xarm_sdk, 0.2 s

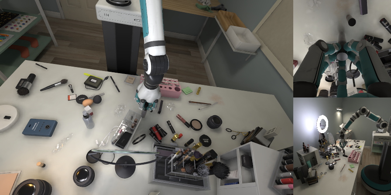R 615 218 122, 0 0 -100, 99 14 0, 19, tips 0 -18 147, 18 -6 146, 11 14 147, -10 14 146, -17 -5 146. Base. Camera 974 160 661, -60 9 -80, -4 99 14
arm.set_servo_cartesian([615.5, 218.3, 122.2, -180.0, -0.2, 98.3])
arm.set_gripper_position(103)
arm.move_thumb(0.0, -17.6, 146.6)
arm.move_index(17.9, -5.6, 145.9)
arm.move_middle(10.6, 14.3, 146.5)
arm.move_ring(-10.2, 13.9, 146.1)
arm.move_little(-17.2, -4.9, 146.1)
base.move(0.0, 0.0, 0.0)

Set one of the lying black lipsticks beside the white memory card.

arm.set_servo_cartesian([612.4, 214.6, 117.0, -179.9, -0.1, 98.3])
arm.set_gripper_position(25)
arm.move_thumb(0.0, -8.1, 142.0)
arm.move_index(6.9, -3.6, 139.9)
arm.move_middle(2.9, 3.8, 140.0)
arm.move_ring(-3.6, 5.4, 140.3)
arm.move_little(-5.2, -2.9, 140.1)
